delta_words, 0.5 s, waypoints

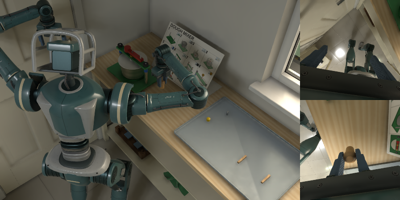R 55 1209 1268, 0 100 0, 75 0 66, 28. L -493 1025 1361, 0 100 0, 98 0 -18, 110. Base. Camera 2203, -1 73 69, 100 1 0

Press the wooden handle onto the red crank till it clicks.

R left 85 up 83 away 155 tipaway 0 close 28 L down 1 tipaway 0 B500500500
